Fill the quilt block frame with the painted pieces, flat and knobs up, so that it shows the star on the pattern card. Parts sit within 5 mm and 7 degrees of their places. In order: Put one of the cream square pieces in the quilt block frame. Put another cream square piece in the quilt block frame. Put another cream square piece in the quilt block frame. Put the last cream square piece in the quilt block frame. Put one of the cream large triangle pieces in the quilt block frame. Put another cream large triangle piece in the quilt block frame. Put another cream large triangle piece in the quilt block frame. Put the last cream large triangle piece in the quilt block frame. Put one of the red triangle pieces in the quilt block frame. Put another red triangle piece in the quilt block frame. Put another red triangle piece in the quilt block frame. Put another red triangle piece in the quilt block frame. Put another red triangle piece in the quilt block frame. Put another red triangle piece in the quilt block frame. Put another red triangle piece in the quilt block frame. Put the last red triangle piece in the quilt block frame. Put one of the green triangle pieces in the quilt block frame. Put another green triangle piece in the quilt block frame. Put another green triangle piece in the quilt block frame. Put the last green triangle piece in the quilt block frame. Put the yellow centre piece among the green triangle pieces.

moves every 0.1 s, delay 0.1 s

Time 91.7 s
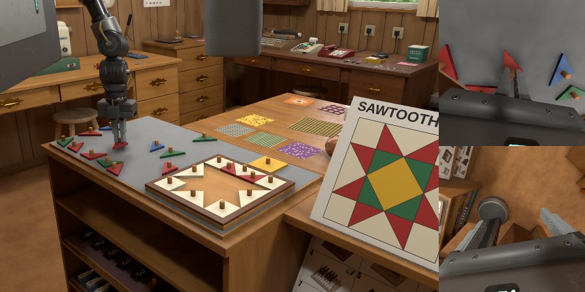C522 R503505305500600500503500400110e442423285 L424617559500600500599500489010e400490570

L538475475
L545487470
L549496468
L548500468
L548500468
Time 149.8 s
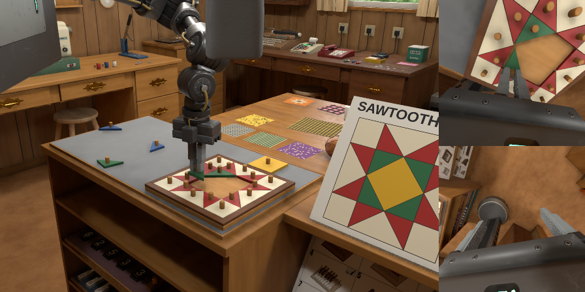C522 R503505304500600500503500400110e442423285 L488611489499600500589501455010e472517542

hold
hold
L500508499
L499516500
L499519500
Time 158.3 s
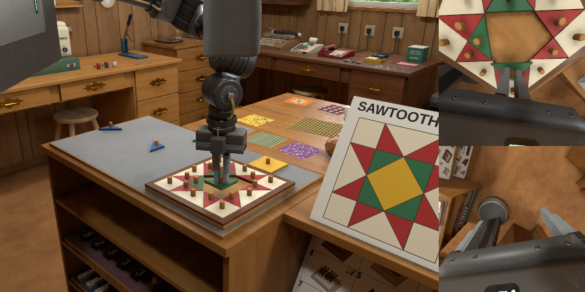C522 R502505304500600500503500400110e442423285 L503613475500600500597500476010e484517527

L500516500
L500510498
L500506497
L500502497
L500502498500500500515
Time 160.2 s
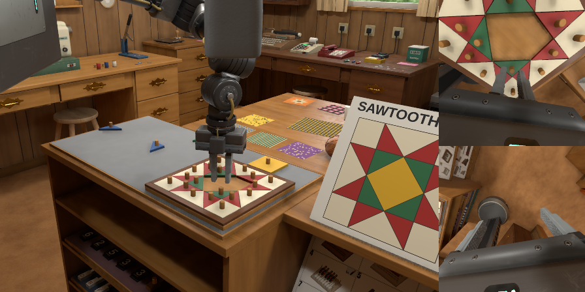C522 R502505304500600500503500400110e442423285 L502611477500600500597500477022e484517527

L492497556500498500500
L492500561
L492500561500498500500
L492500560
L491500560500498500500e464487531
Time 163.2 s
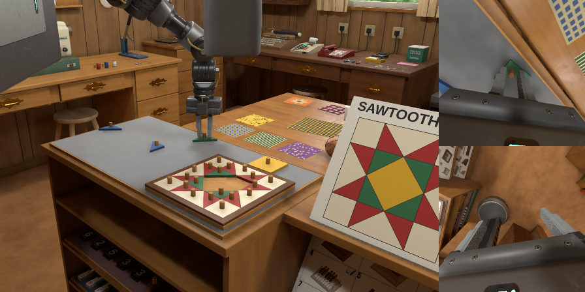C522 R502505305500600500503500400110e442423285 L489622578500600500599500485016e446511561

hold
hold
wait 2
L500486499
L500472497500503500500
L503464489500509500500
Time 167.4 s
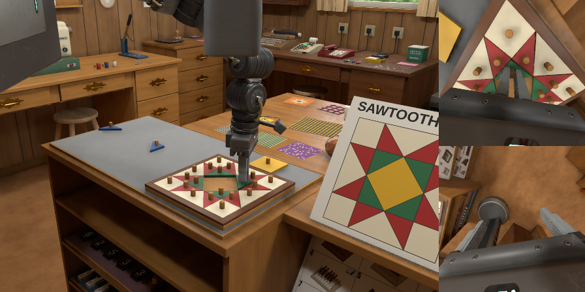C522 R502505305500600500503500400110e442423285 L517618490500600500472500404011e485512528

L501502499500500500514
L500501500500500500512
hold
hold
hold
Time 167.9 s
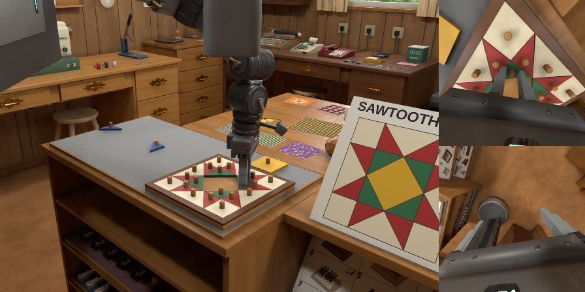C522 R502505304500600500503500400110e442423285 L518619490500600500472500404023e486513527

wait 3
L500486500
L501474503e500479508
L508473514
L515483527500500500509
L521493538
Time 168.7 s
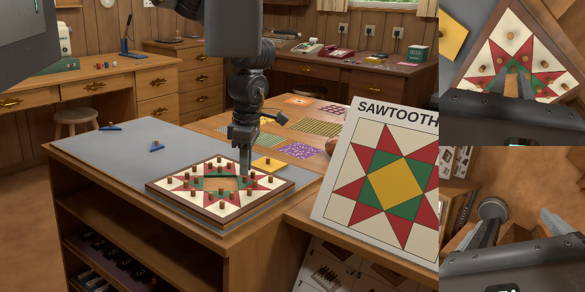C522 R502505304500600500503500400110e442423285 L519612491500600500472500404023e486507529

L524497543500501500500
L524500544
L525500544
L524502543
L523505542
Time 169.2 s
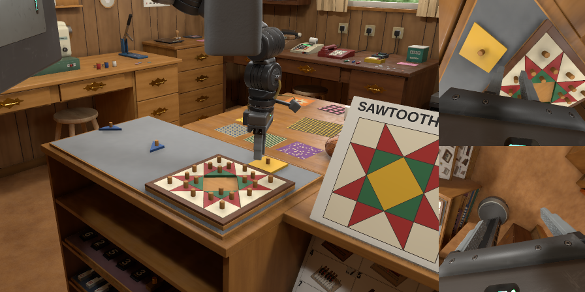C522 R502505305500600500503500400110e442423285 L531610513500600500471500404032e485505531

L518511534
L513515523
L507512512
hold
hold
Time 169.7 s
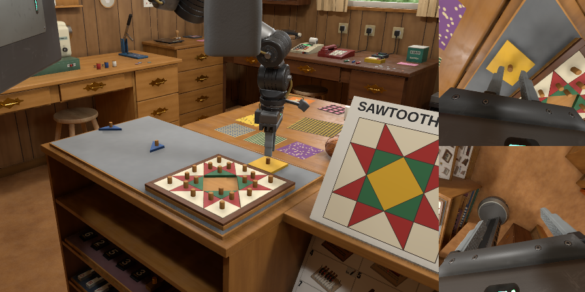C522 R502505305500600500503500400110e442423285 L538615525499600500471500404032e487510527

hold
hold
L498509500
L496517501
L496519501
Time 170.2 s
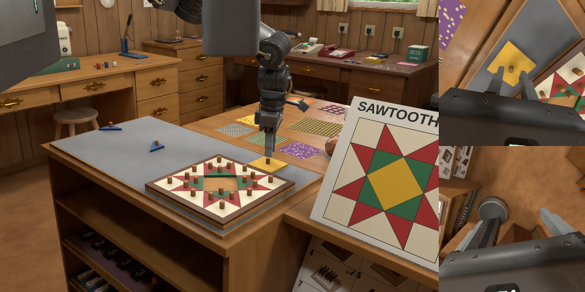C522 R502505304500600500503500400110e442423285 L538615525500600500471500404032e487510527

L498513500500501500468
L500507499
L499504500500500500500
L500502500
hold
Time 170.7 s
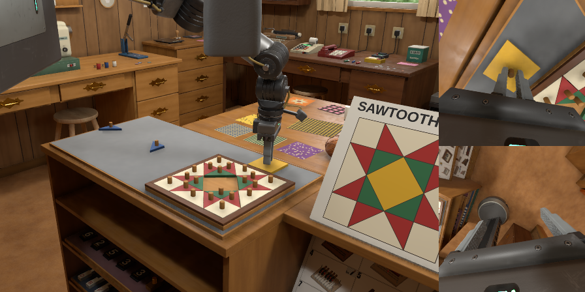C522 R502505304500600500503500400110e442423285 L536621525500600500471500404011e487515525

L500501500
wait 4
L500486500
L498473498500497500500
L491463490500491500500
L480467480500484500500
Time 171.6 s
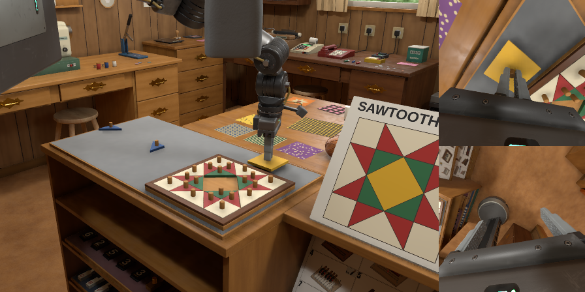C522 R503505305500600500503500400110e442423285 L537617525500600500472500404010e486511527

L472475471500481500500
L467486467500480500500
L465494464499479501500e489498513
L465498463499479501500
L466500463499479501500
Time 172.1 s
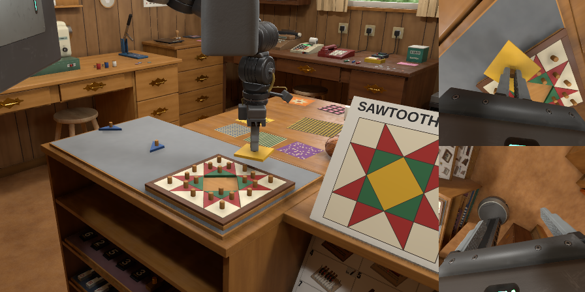C522 R502505305500600500503500400110e442423285 L522606511500600500505500400010e478505539

L465501462500480500500
L464502462500480500500
L466504464500480500500
L472509471500482501500
L481512480500486501500
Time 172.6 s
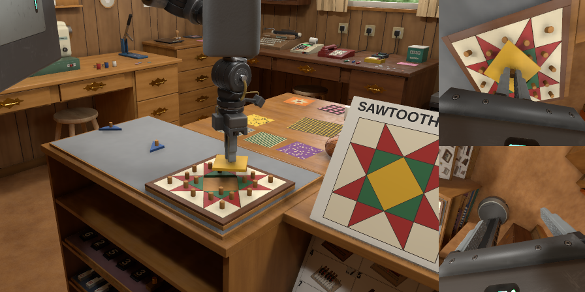C522 R502505304500600500503500400110e442423285 L507607495500600500535500406010e477509539

L490510490500491501500
L497505496499496500500
hold
hold
L500499500
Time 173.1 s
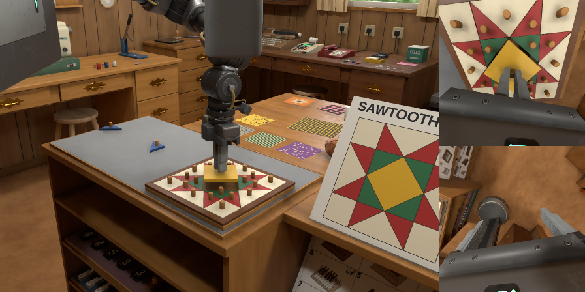C522 R502505304500600500503500400110e442423285 L502611489500600500547500412010e478513537

L500504500
L501511500
L500517500
L500517500
L499514500
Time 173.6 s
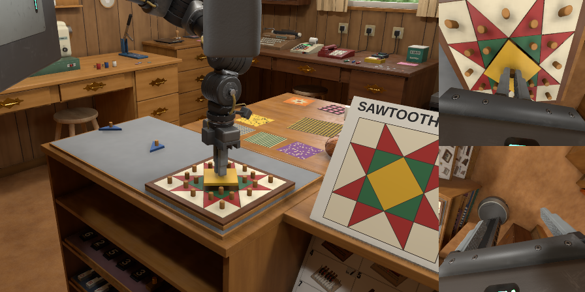C522 R502505304500600500503500400110e442423285 L502614489500600500547500412010e478515536

L500508500
L500504500500501500515
L500502500500501500513
hold
hold
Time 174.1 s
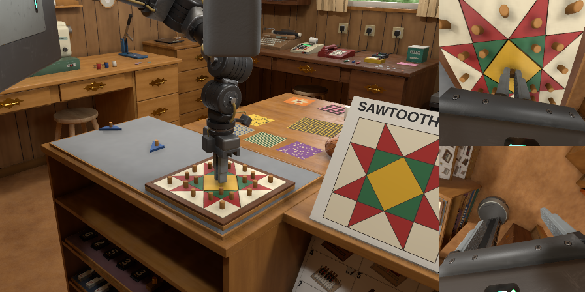C522 R502505304500600500503500400110e442423285 L502618489500600500546500411016e478517535

hold
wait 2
L500484500e503486503
L500467500e503477506
L500452500
L497449502501500500540
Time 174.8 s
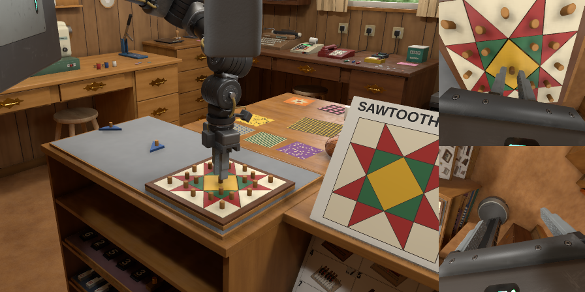C522 R502505305500600500503500400110e442423285 L503613489500600500547500411023e478513536

L494446505500500500540e498462511
L489445510500500500540e494456514
L479452519500500501540e485453521
L468464527500500501540e474465528
L459480535500500501540e461481535
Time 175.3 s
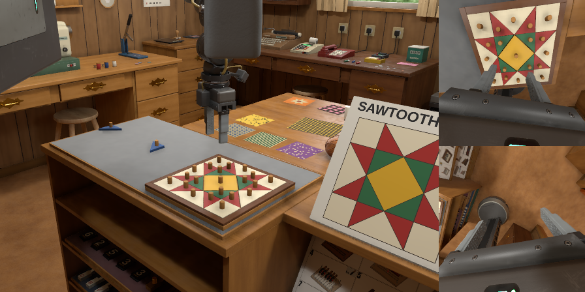C522 R502505304500600500503500400110e442423285 L499588493501600500546500411068e475495543

L455492539500500501528e452494537
L453499541
L455500539
L462500532
L472500523
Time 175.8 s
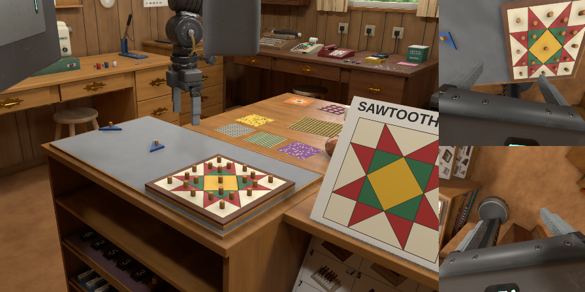C522 R502505305500600500503500400110e442423285 L478583511500600500547500411110e452491560

L484500513
hold
hold
L500500500
hold
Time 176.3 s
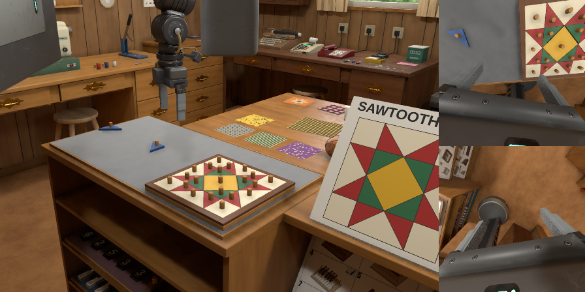C522 R502505304500600500503500400110e442423285 L470583517500600500546500411110e442491565

hold
hold
hold
hold
hold
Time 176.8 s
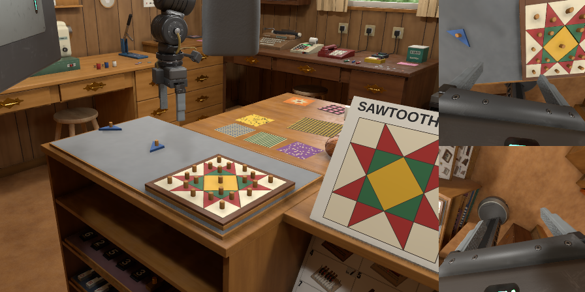C522 R502505305500600500503500400110e442423285 L470583517499600500547500411110e442491565

hold
hold
L500500500
hold
hold
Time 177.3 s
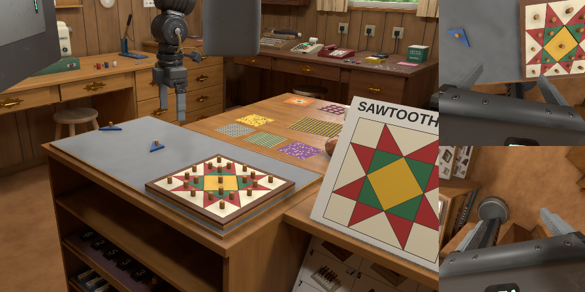C522 R502505305500600500503500400110e442423285 L470583517499600500547500411110e442491565

hold
hold
hold
hold
hold
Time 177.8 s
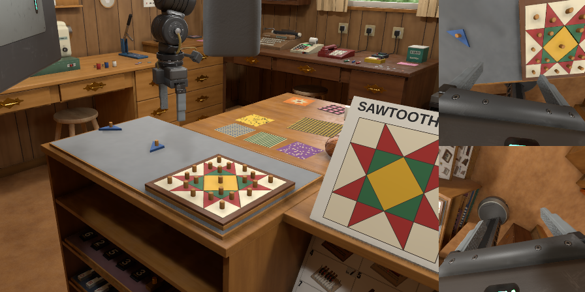C522 R502505304500600500503500400110e442423285 L470583517499600500547500411110e442491565

done
